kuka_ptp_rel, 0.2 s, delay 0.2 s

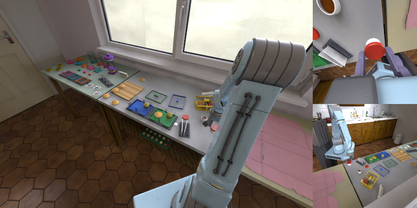R joints 46 22 4 125 -13 39 4, 351 -272 901, 0 0 -100, -82 -58 0, 43. Torso joints 467. Base. Head -18 42. Camera 19 159 1462, 71 -23 -67, -31 -95 0

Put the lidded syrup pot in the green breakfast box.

PTP_REL {A1 -5.71, A2 -0.13, A3 0.01, A4 -1.68, A5 0.12, A6 2.12, A7 8.48}
GRIP(33.5)
